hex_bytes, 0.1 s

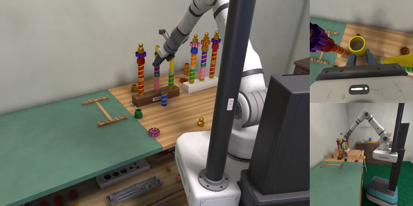R 20 551 1362, -45 79 41, 67 0 74, 29. Base. Camera 1547, 1 50 86, 100 -1 0

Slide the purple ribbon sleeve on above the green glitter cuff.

800800800800800800939800800800
